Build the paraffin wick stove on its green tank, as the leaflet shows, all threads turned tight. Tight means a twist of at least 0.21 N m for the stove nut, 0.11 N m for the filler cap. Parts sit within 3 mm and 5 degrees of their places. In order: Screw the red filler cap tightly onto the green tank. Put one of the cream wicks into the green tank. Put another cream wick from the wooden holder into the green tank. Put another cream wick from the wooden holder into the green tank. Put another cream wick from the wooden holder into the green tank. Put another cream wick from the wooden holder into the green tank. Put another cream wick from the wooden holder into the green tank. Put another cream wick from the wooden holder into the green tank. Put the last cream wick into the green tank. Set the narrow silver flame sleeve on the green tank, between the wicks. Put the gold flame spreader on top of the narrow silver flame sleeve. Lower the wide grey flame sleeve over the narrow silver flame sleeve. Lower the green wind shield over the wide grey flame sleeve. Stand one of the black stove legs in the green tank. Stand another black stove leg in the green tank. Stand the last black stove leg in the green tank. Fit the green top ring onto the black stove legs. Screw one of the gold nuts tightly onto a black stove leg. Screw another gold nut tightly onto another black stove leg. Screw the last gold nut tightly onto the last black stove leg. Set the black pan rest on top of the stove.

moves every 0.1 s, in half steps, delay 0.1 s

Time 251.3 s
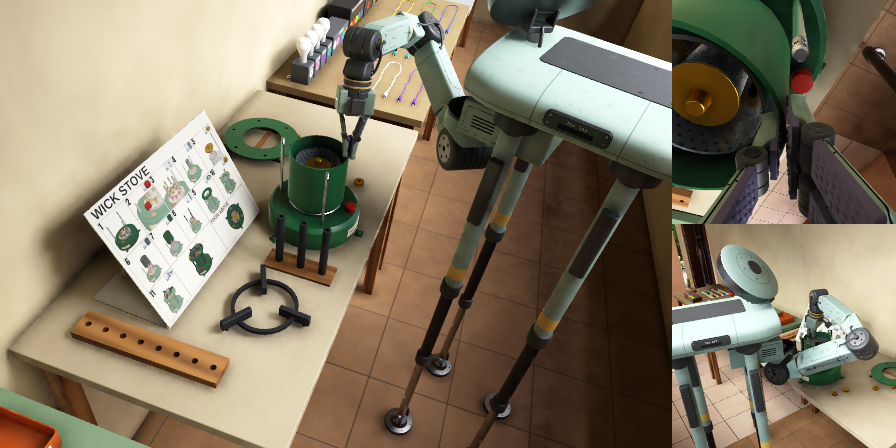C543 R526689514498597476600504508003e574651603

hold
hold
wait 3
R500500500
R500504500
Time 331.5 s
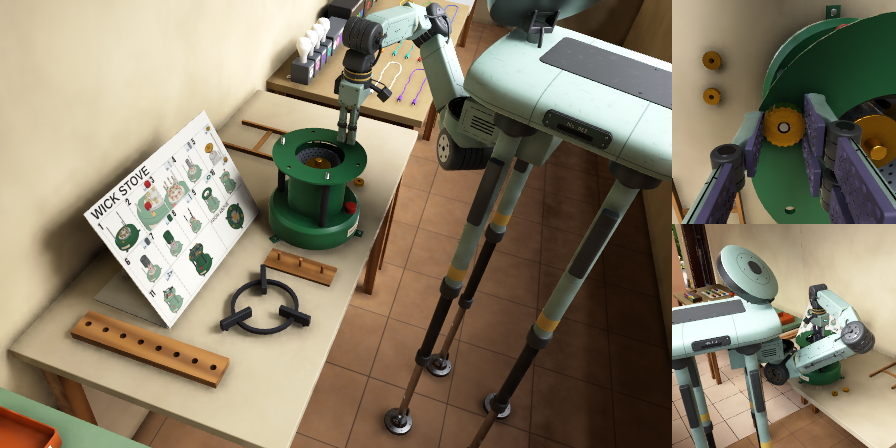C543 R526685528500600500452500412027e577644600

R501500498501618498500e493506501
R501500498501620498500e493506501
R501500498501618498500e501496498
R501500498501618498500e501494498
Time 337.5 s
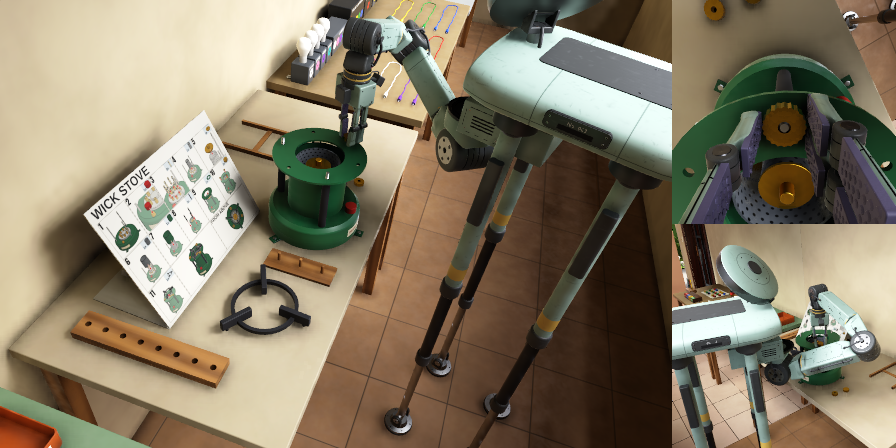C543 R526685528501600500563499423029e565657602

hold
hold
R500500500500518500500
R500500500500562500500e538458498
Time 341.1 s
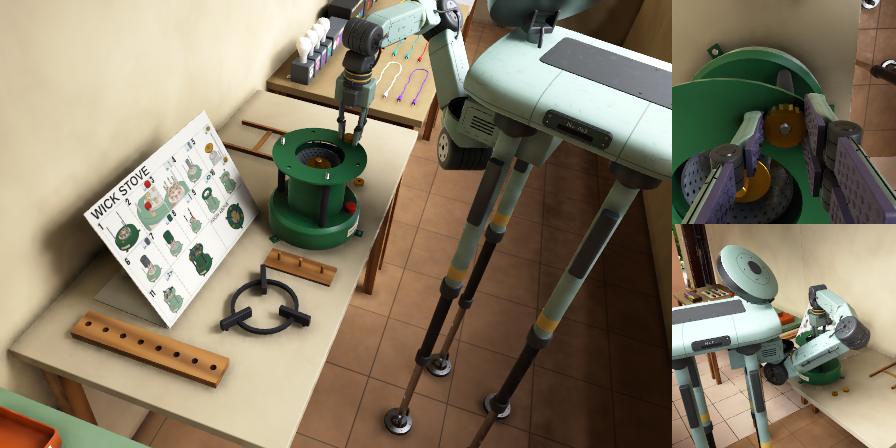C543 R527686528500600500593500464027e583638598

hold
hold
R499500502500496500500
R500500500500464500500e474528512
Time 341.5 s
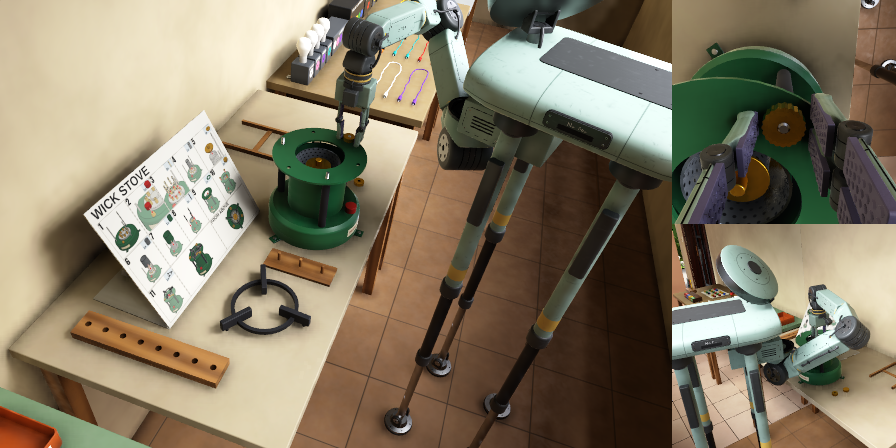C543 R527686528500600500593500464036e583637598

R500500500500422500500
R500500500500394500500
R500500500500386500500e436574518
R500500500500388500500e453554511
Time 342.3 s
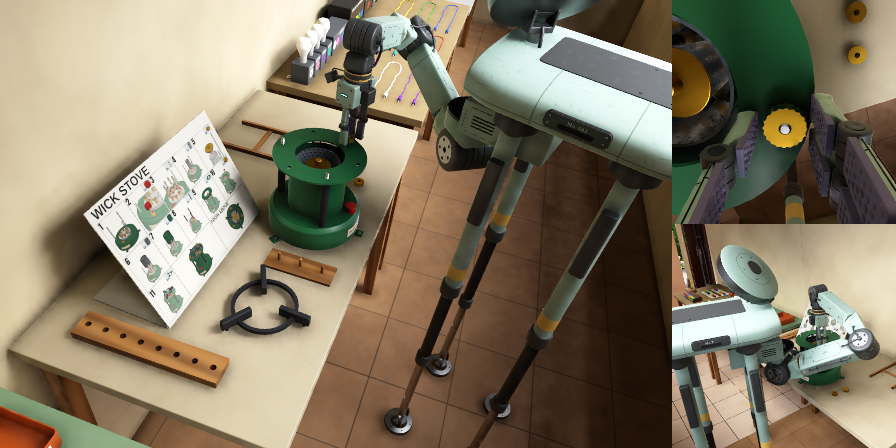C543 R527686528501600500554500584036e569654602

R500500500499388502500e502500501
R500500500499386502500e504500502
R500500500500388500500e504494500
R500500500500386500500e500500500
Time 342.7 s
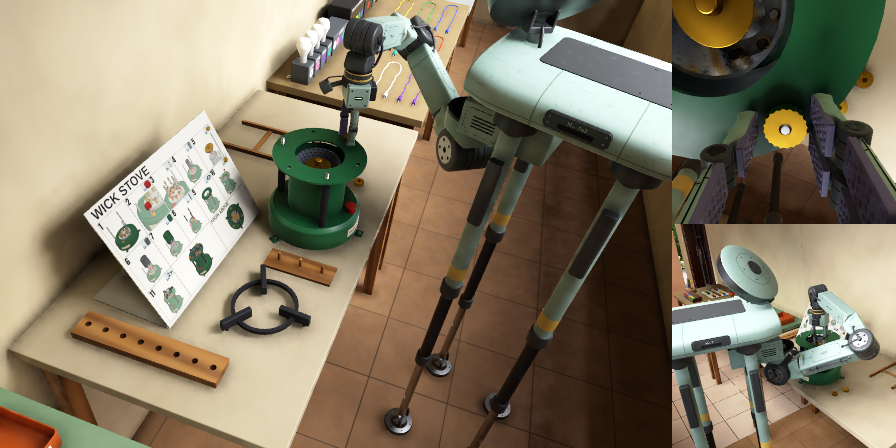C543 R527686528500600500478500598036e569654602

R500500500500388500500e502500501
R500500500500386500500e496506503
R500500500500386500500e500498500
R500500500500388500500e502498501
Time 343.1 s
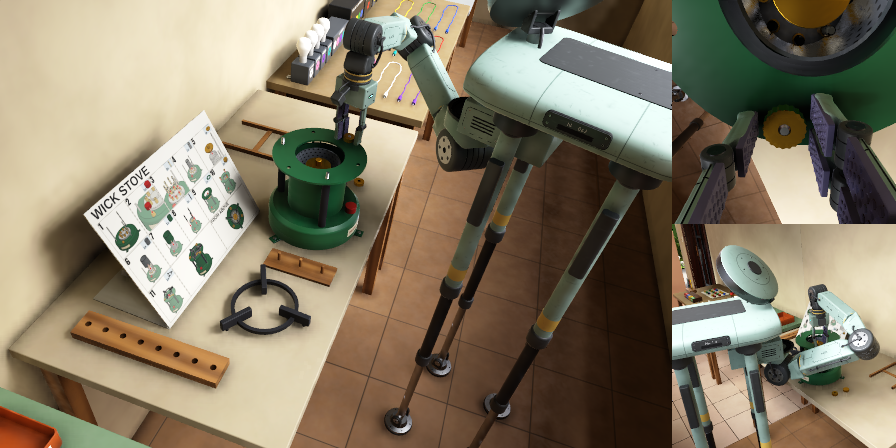C543 R527686528500600500415500552036e568654602

R500500500500390500500e502498501
R500500500500408500500e502500501
R500500500498434499464e511490501
R500500500500464500500e513486500
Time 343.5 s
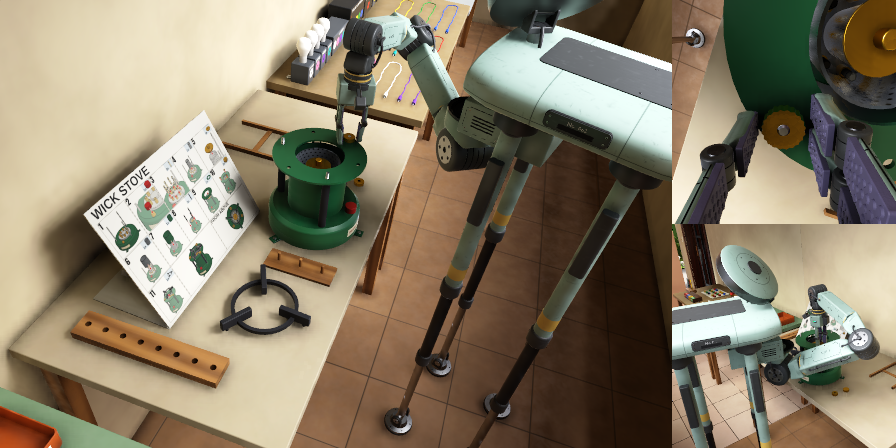C543 R527686528500600500401500486036e568654602

hold
R500500500500498500500
hold
hold
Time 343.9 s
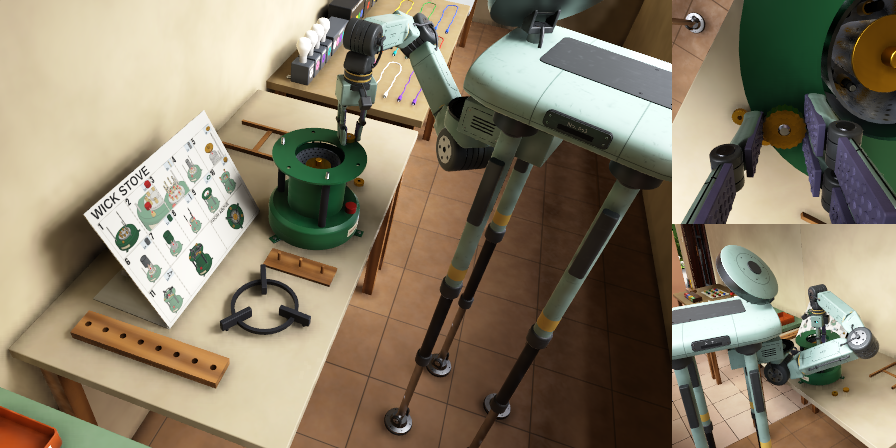C543 R527686528501600500403501475027e570652602

R500500500500502500500
R500500500500534500500
R500500500500576500500
R500500500500602500500e541454488
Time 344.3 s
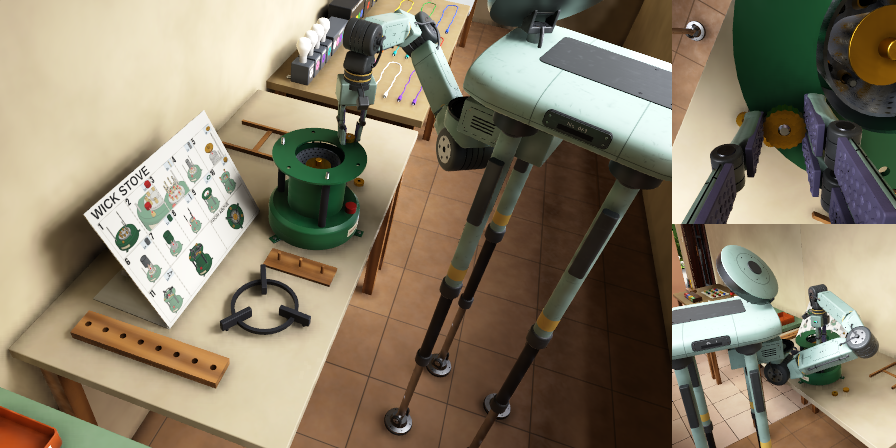C543 R527686528501600499401501490027e571651602

R500500500500608500500e525470490
R500500500501610498500e505492498
R500500500501610498500e501494498
R500500500501608498500e498500499
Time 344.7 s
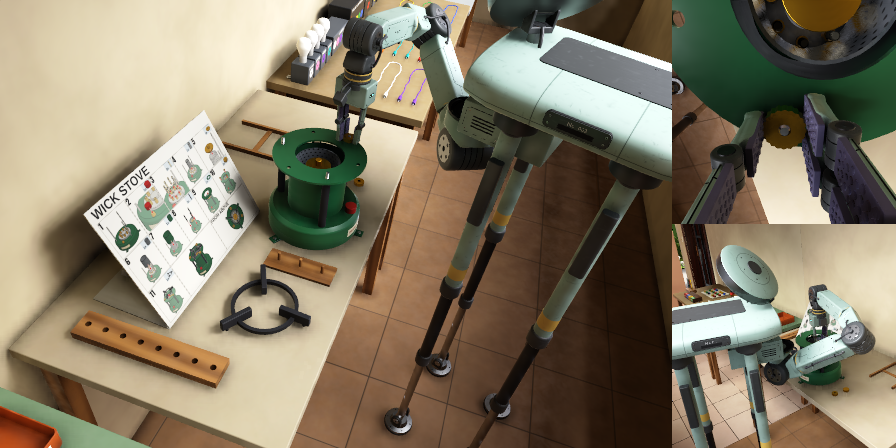C543 R527686528500600499421501562027e577644601

R500500500501608498500e498500499
R500500500501610498500e496504500
R500500500501610498500e501496498
R501500498500608500500e500500500
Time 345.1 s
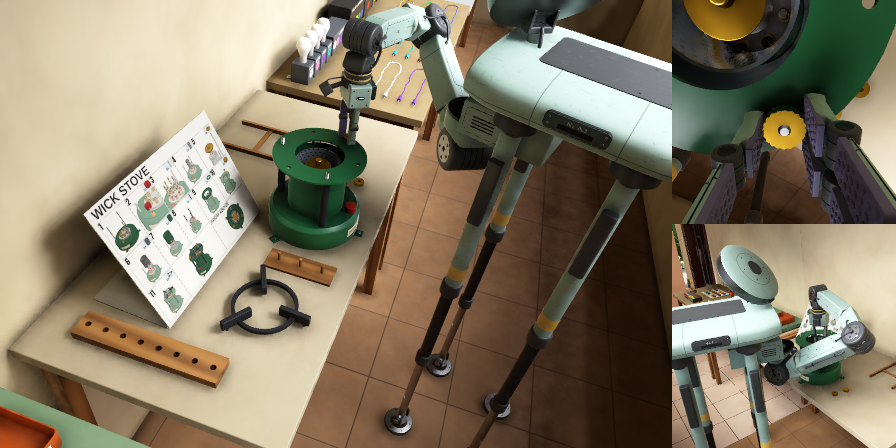C543 R527686528500600500486500599027e577644600

R501500498500610500500e503496499
R501500498500610500500e500500500
R504500497501608498500e497502501
R502500496501594498500e498498499
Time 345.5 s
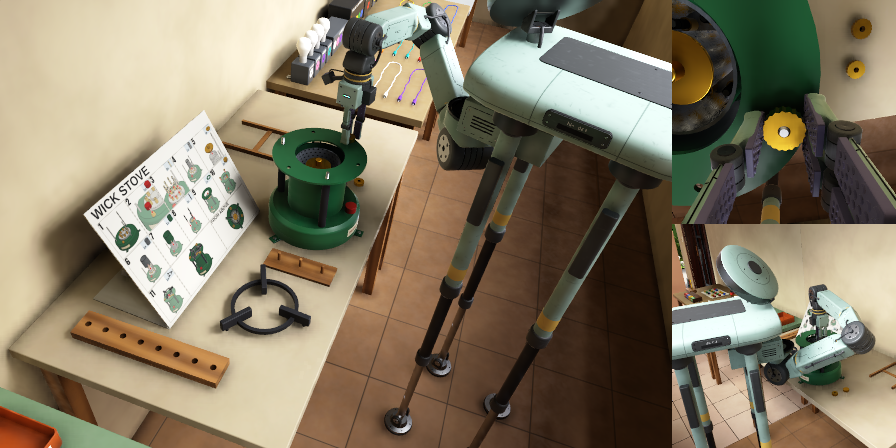C543 R526686528500600500557500582027e577644600

R501500498498570499500e497504501
R500500500498546499500e499504502
R500500500500530500500
R500500500500520500500
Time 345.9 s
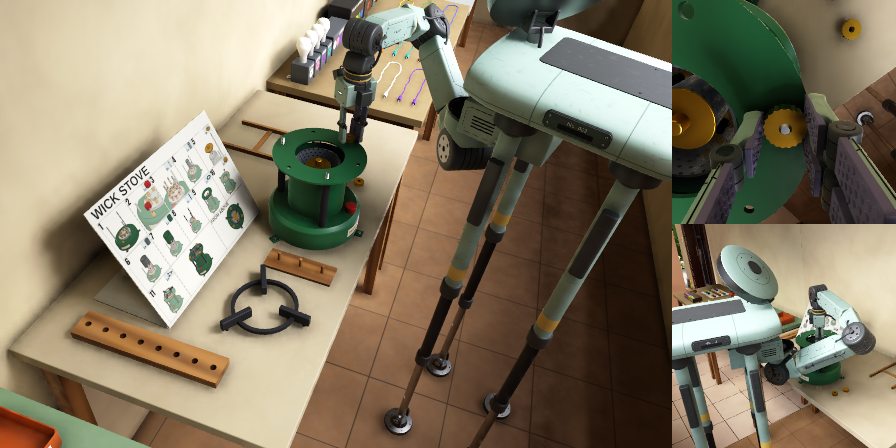C543 R527686528500600499587500550027e576645601

R501500498500514500500
hold
R501500498500504500500
hold
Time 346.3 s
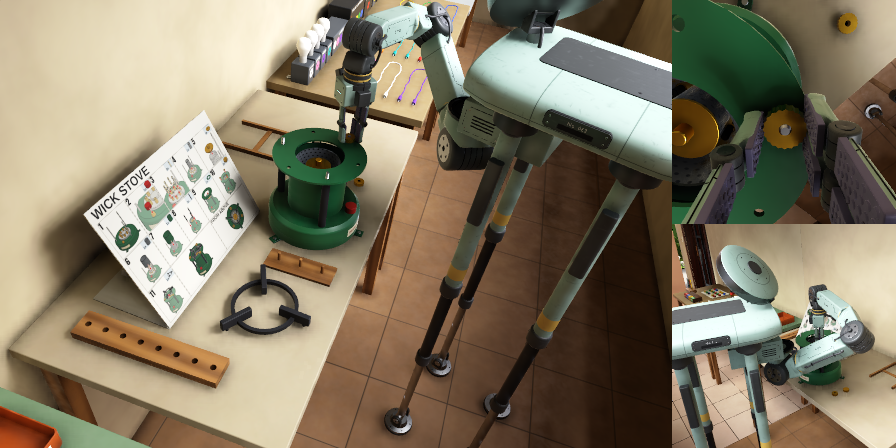C543 R527686528500600500590500543027e578643600

hold
R501500498500518500500e487516505
R501500498500532500500e487514505
R501500498498534499500
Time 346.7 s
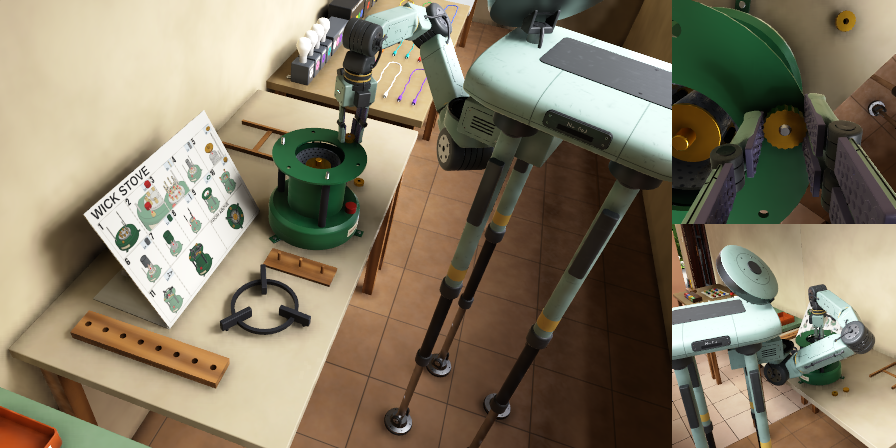C543 R527686528500600500593500536027e577644600

R501500498498526499500
R500500496500518500500
R500500496500512500500
hold
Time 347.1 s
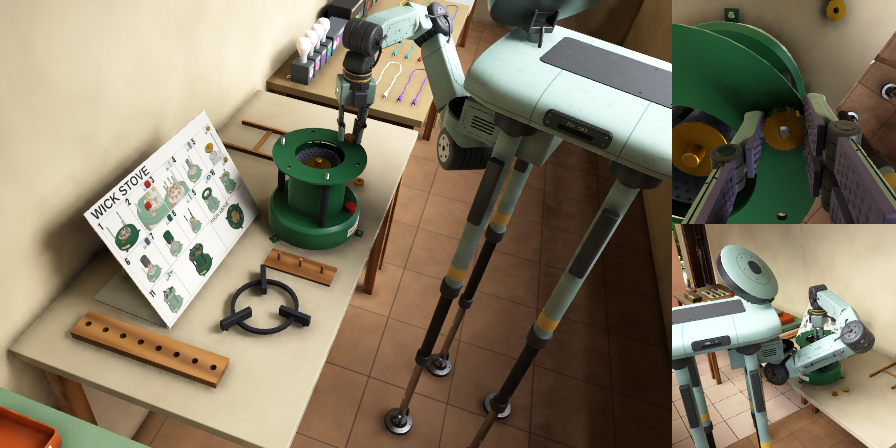C543 R527686528500600501598500521027e578643600

hold
R500500500500500500500
hold
hold
hold
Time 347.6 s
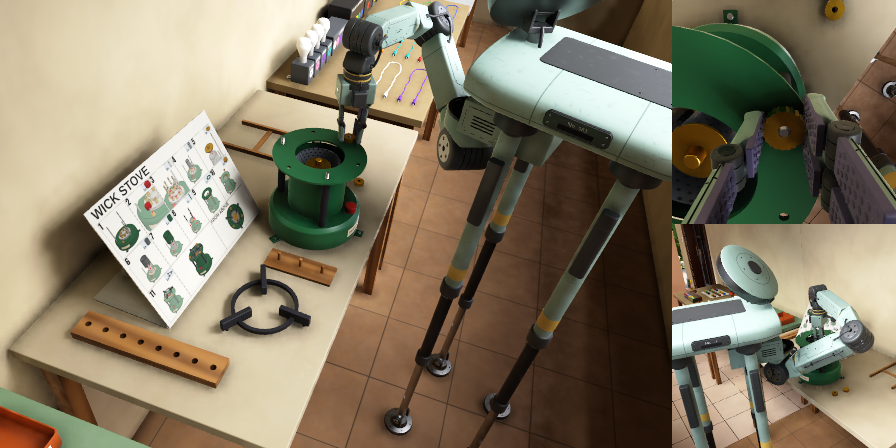C543 R527686528500600501598500520027e578643600

R501500498500500500510
hold
hold
hold
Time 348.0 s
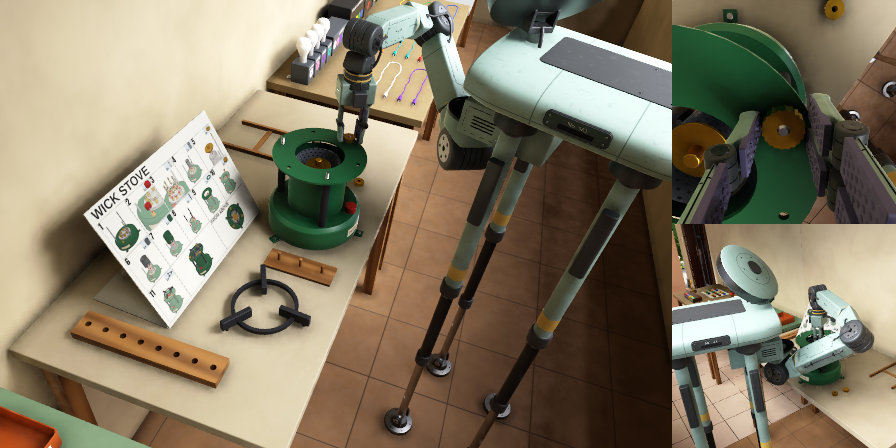C543 R527686528500600500598500520037e578642600

hold
hold
R498484499498500499500
R498470499498496499507
R499460511500480500500
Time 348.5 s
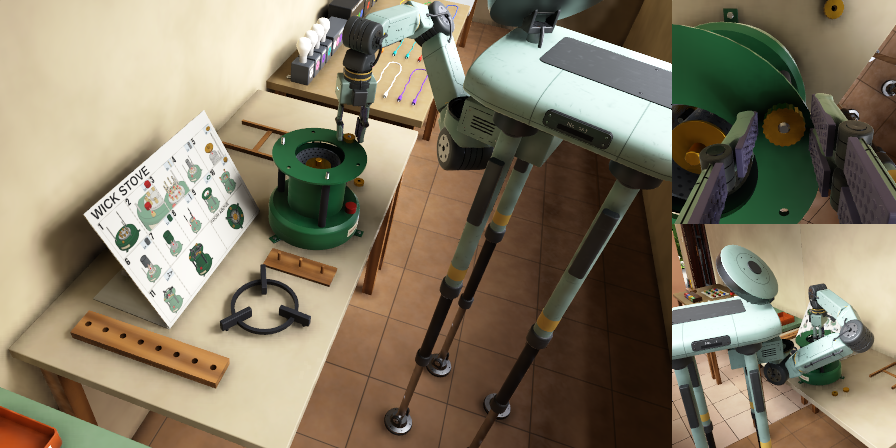C543 R527684528501600500598499520037e578642600

R501462525500462500500
R501472536500448500500e485546522
R502490538500444500500e487552523
R501500540500442500500e507536519
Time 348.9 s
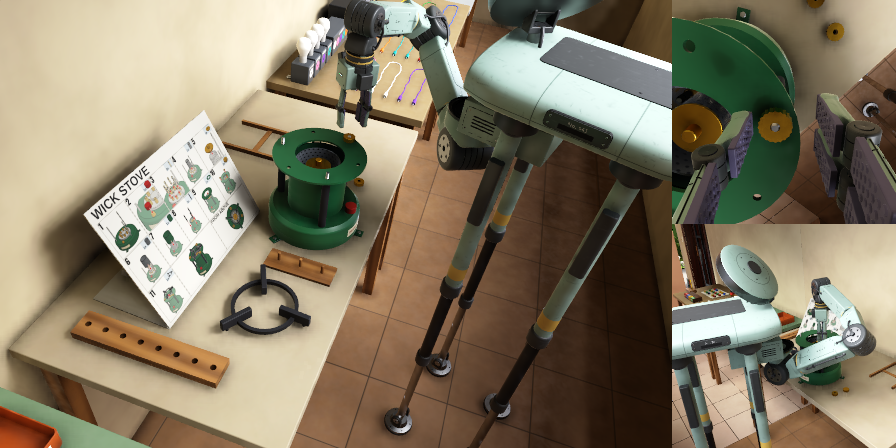C543 R527677533500600500589500546044e577646601

R501504540500442500500e529512514
R502508538500442500500e540500510
R502514538500442500500e542500509
R502522538500442500500e542506509
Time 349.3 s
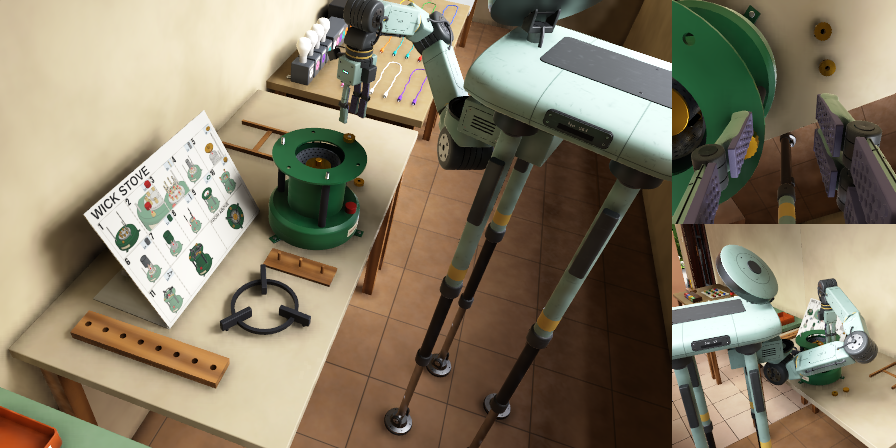C543 R527678541500600499563500578044e581651605

R502534538500442500500e544508510
R502558537500444500500e542520514
R502582534502446501500e543528516
R502600532500450500500e535544519
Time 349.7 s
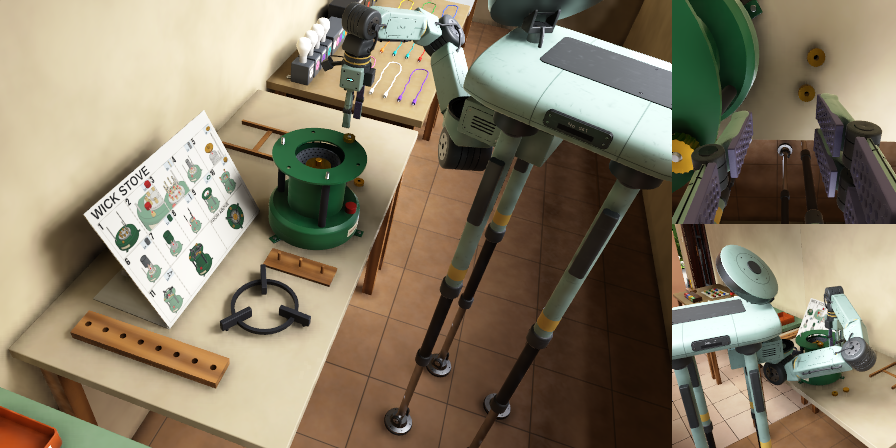C543 R527688549501600499527500596044e590653607

R503606530500454500500e537540515
R501608529499456502500e532550515
R501606529501456503500
R502604528499456502500
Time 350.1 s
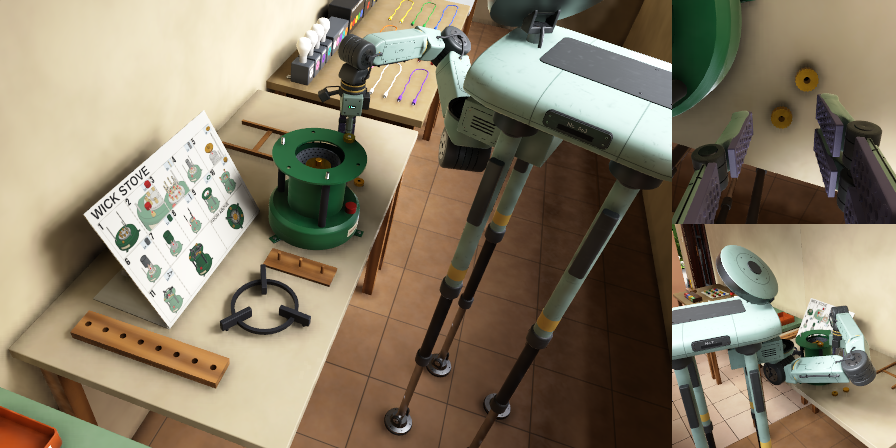C543 R528710555501600499494501600044e597662610

R501596525500460500500
R501574521502470501500
R500550513502480501500
R501522507
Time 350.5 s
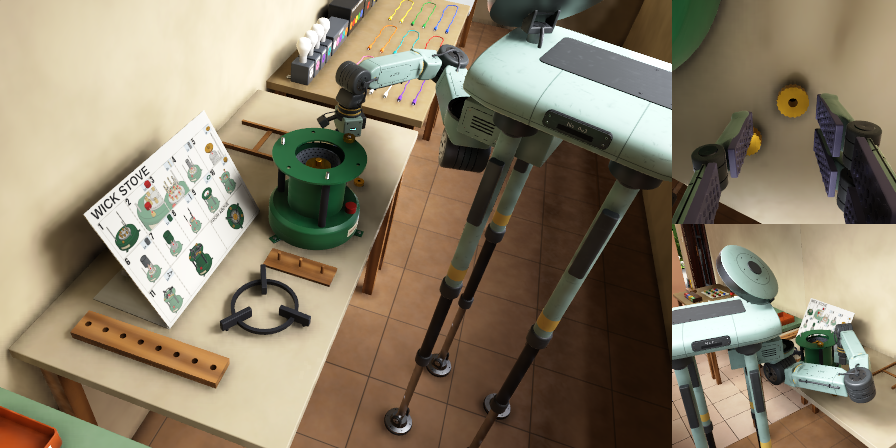C543 R528728560501600500469501595044e600676613

R501506503500496500500
R500500500
R500500500500500500500
hold
R499510502
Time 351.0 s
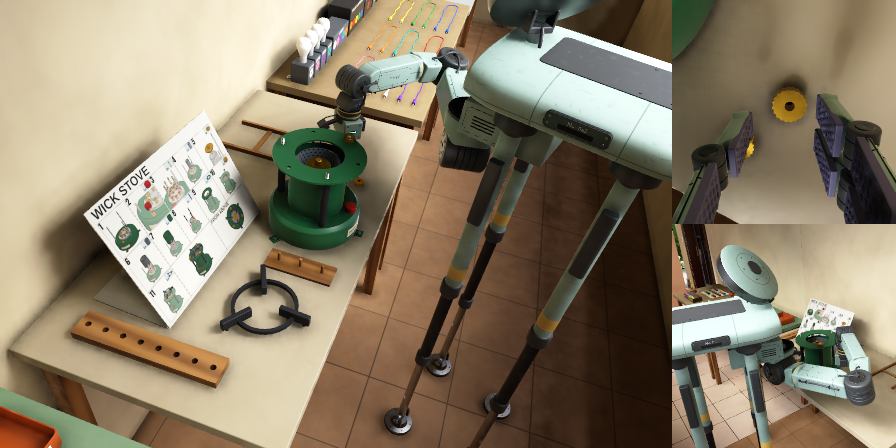C543 R528729561501600500466501594044e601678613

R499522502
R498538504
R498546504
R496538503
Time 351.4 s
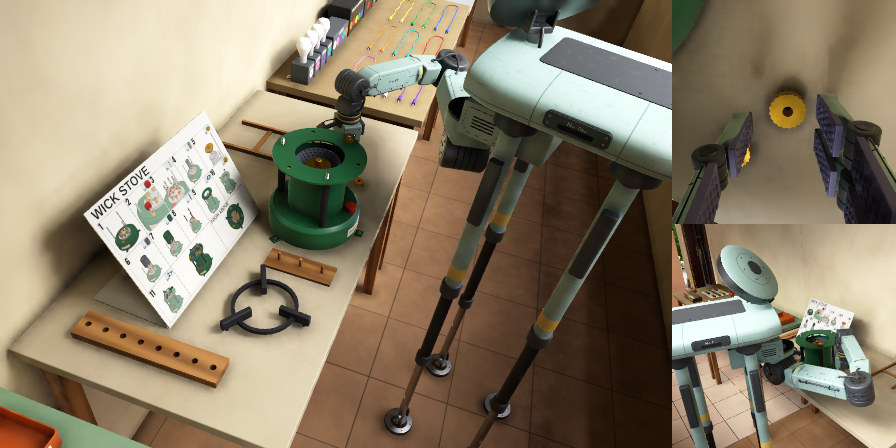C543 R528734561501600500467501594044e601680614

R499522502
R500510500
hold
hold
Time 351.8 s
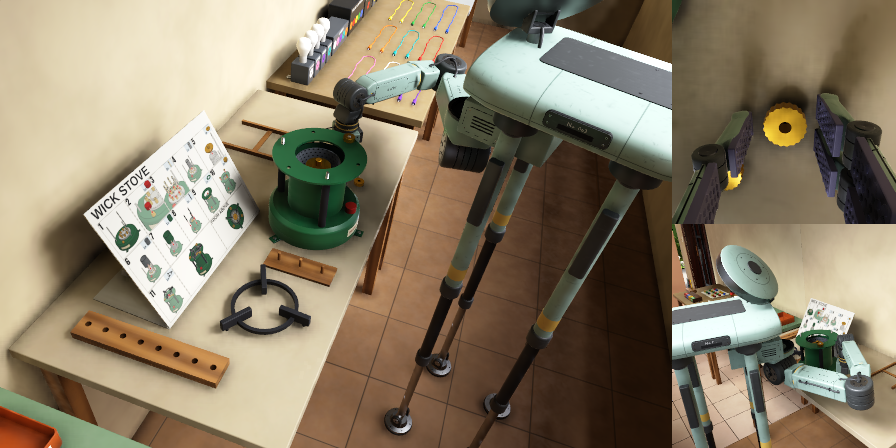C543 R528739562501600500467501594044e601683614

hold
R500500500500500500460
R500500500500500500460
R500500500500500500460
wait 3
R500500500500500500462
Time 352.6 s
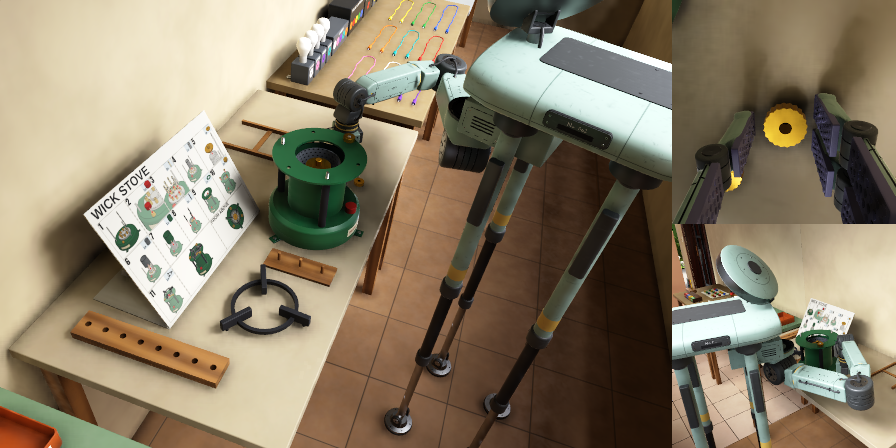C543 R527739562501600500467501594037e601683614

hold
hold
hold
hold
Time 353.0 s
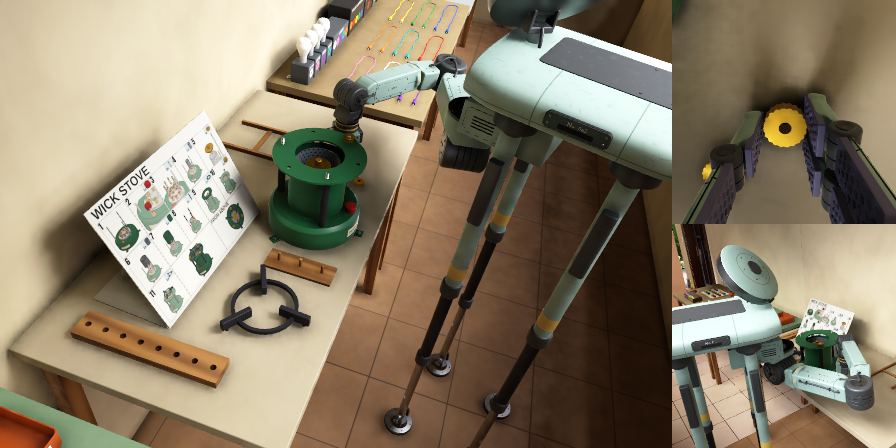C543 R527739562501600500467501594027e601683614

hold
R498484499
R493466501500496500500
R476440500500482500500
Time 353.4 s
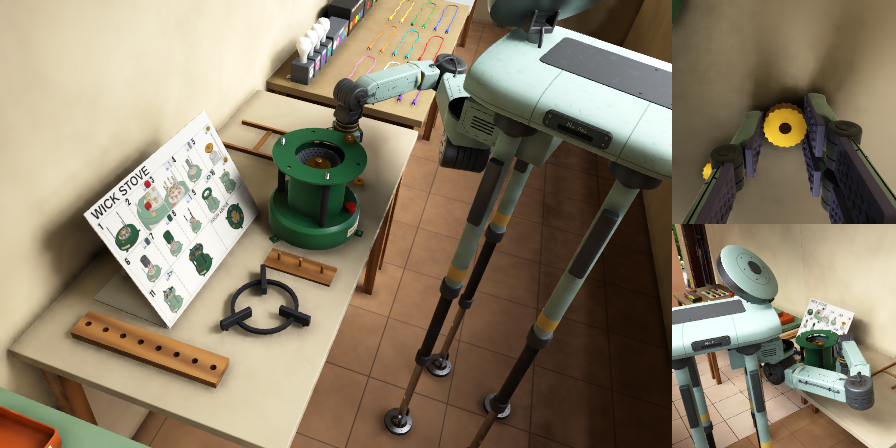C543 R527738562501600500467501594027e601682614

R457422497500466500500
R443412495500452500500
R437414492500444500500e435440487
R434416489500440500500e435436482
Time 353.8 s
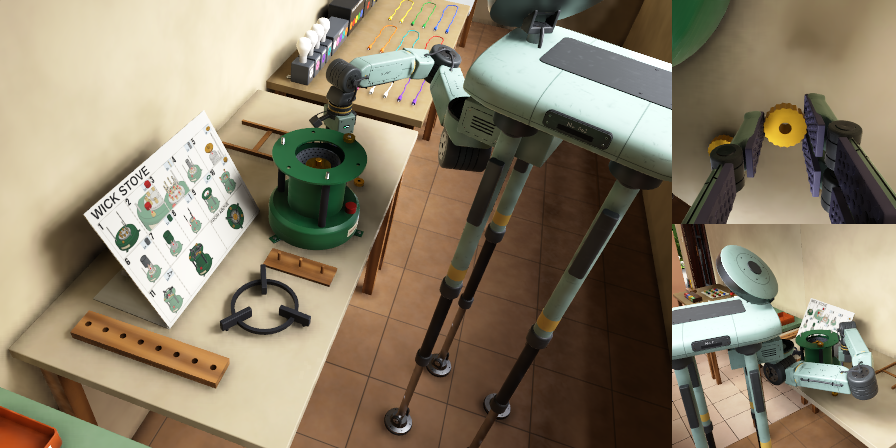C543 R520724561501600500448501585027e593675613

R437422483500440500500e440434478
R441430479499442502500e443442475
R444436478499442502500e443456475
R447438472499442502500
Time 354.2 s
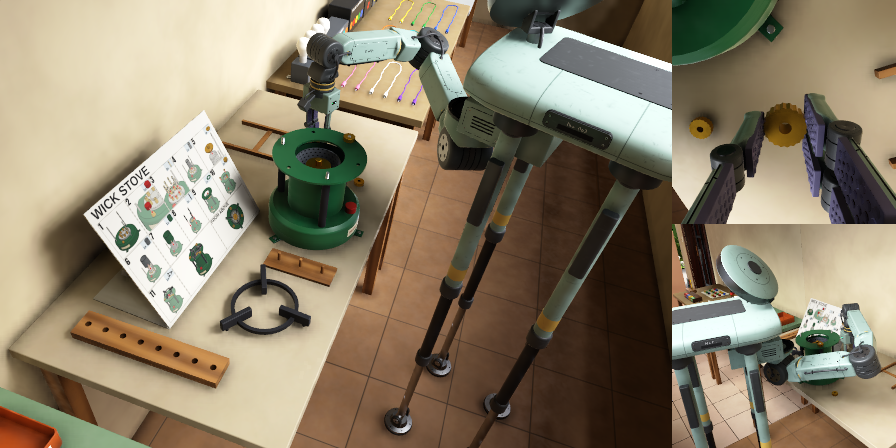C543 R507708558501600500418501557027e580662609

R450440470502440501500
R454440467502440501500
R457442464500442500500
R460442459499442502500
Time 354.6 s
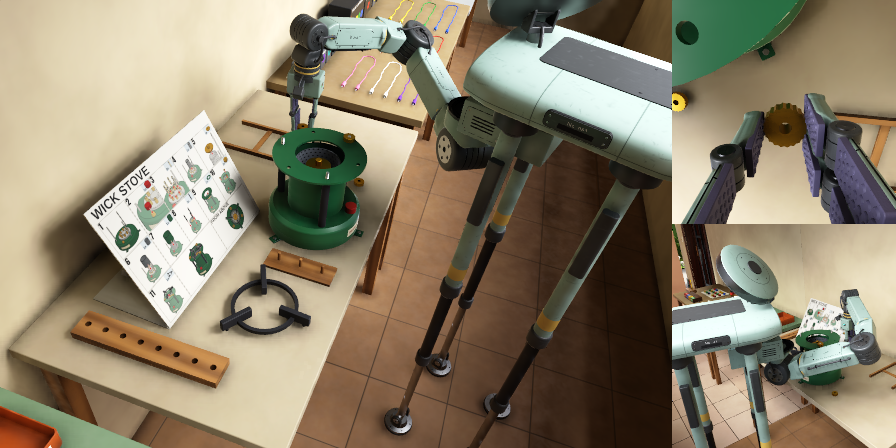C543 R497695552501600500402501518027e567658603

R462442453499442502500
R466446451500442500500e446474459
R468450447500440500500e457460455
R472462442500440500500e461466457
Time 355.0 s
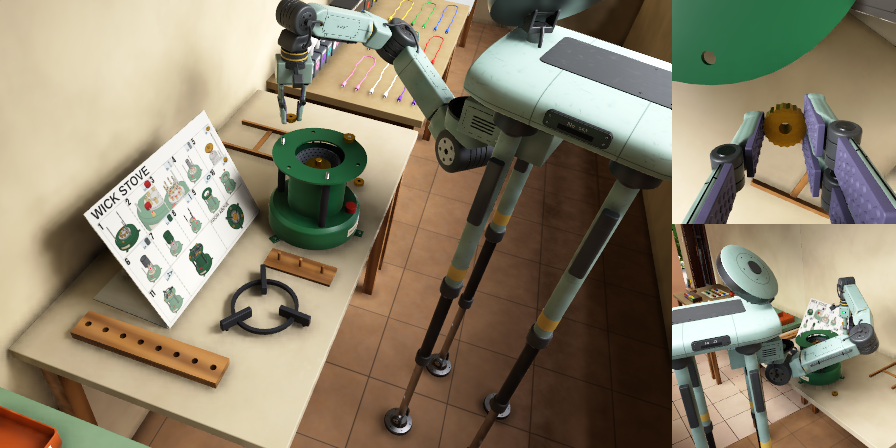C543 R489683543501600500403500477027e555654596

R477472440499442502500
R480486440499444502500
R482492440500446500500
R487506454500460500500
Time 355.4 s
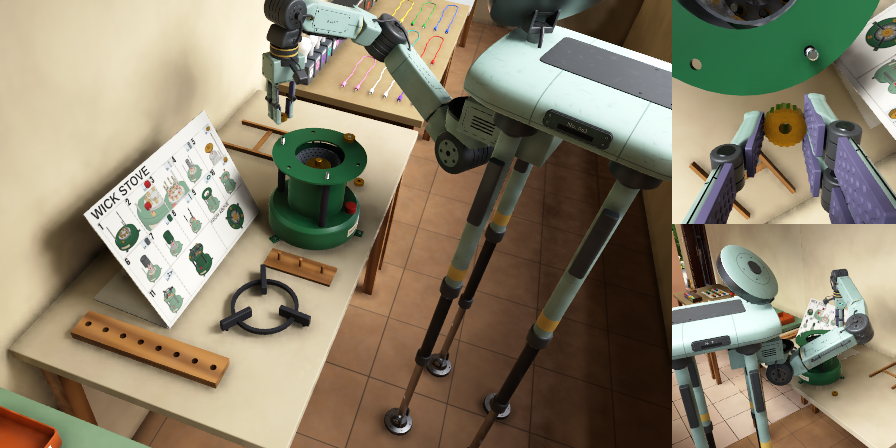C543 R484677531500600500421500439027e546650587

R492518470500474500500
R498516486
hold
R500500500499500502500
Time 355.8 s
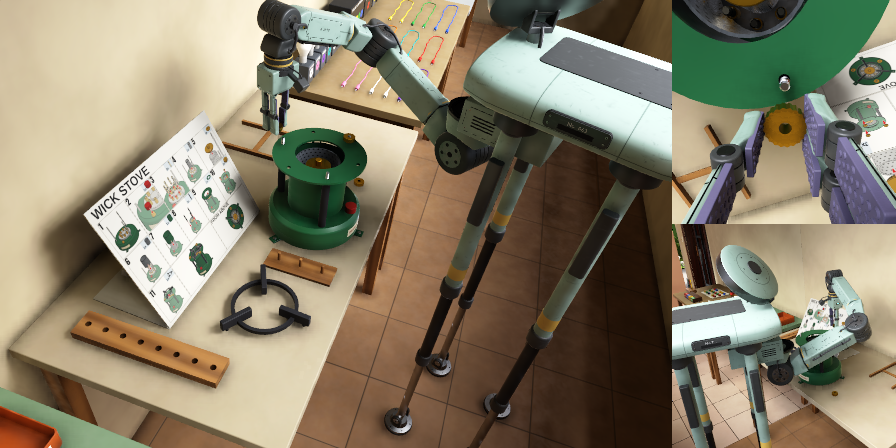C543 R482679524501600500435500424027e540651584

hold
hold
R507500494
R514500489
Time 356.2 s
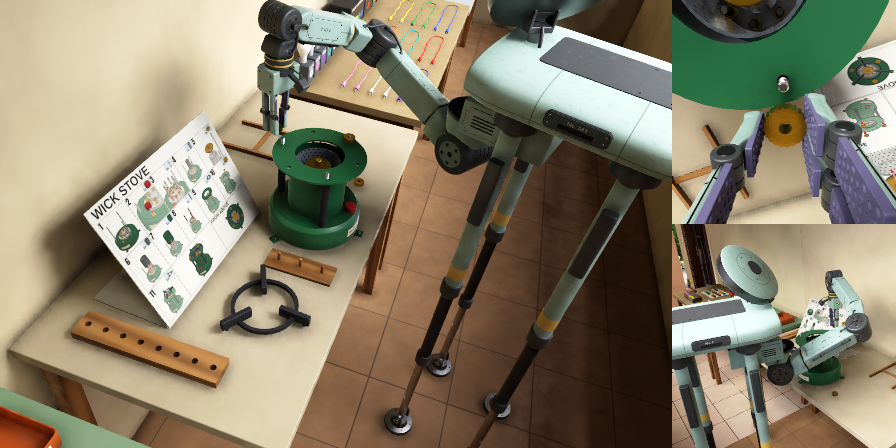C543 R482679524500600500435500424027e541652584

R519498487
R520500485
R514504489
R508508493
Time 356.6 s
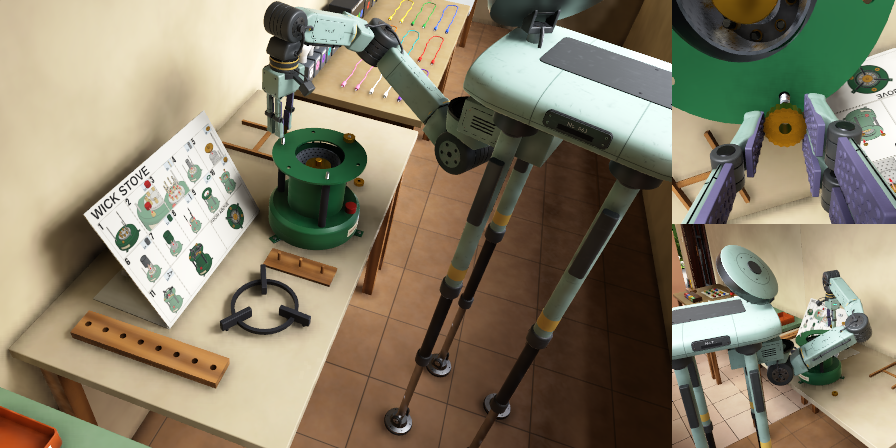C543 R485679521500600500435500424027e541651584

R503506499
hold
hold
hold
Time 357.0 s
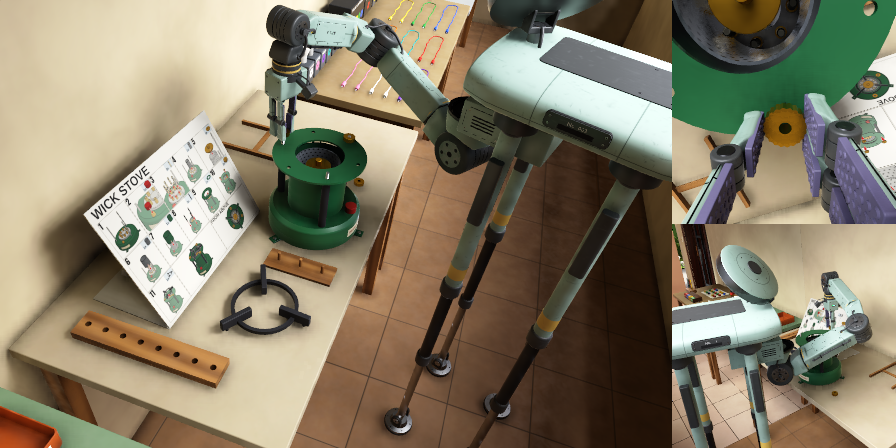C543 R487680520500600500435500424027e542652585

hold
R498502499
R498504499
R500508500
R500510500
R500510500
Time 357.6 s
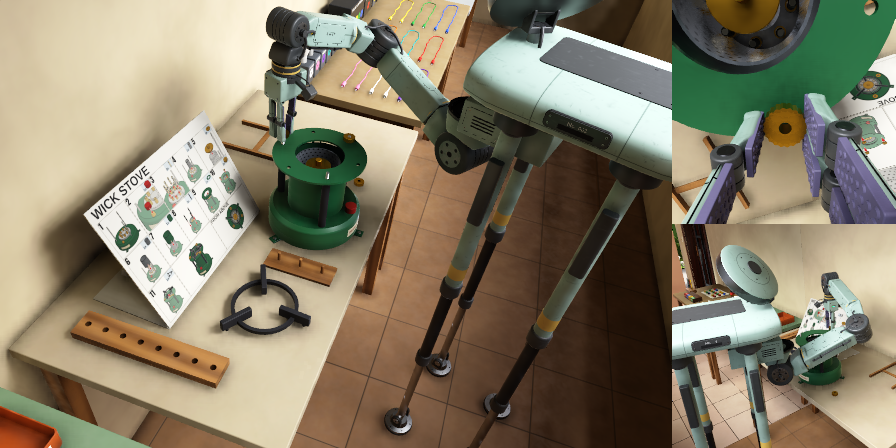C543 R486682520500600500435500424027e541652585

R500508500
R502510501
R500510500
R500510500
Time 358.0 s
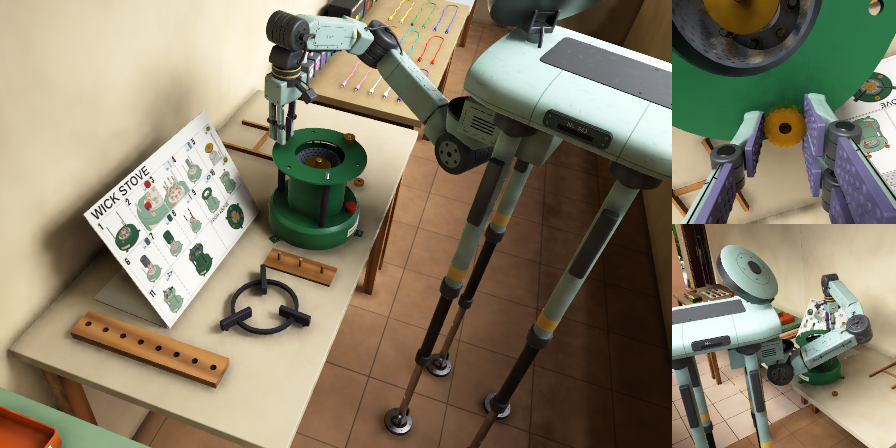C543 R487684520500600500435500424027e541653585

R500506500
hold
hold
R500502500500546500500
R501504498500592500500
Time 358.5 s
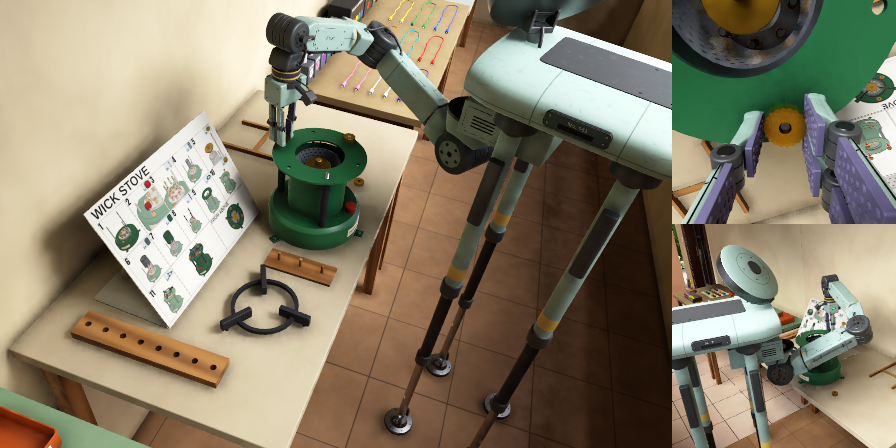C543 R486684520500600500435500424027e541653586

R501504498500618500500
R501504498500620500500
R501504498500622500500e513474495
R501504498500622500500e506488496
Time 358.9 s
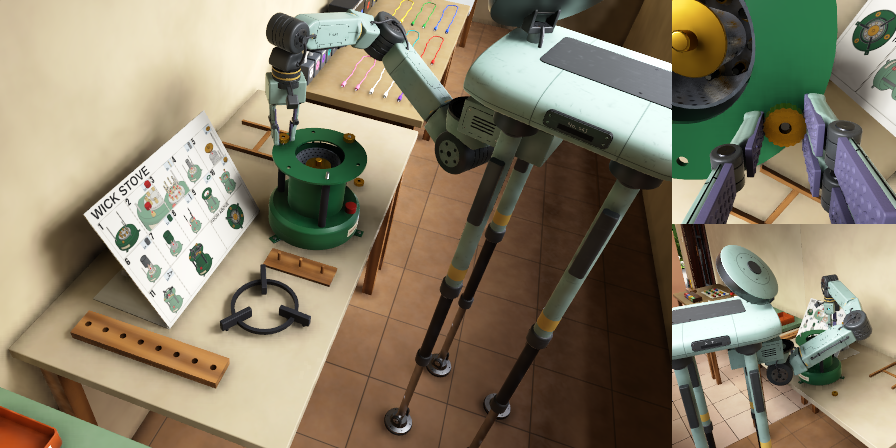C543 R487684520500600500401500485027e546646585

R501504498500622500500e498500499
R499504497500620500500e496502498
R498504499500618500500e499498497
R498504499500620500500e496504498
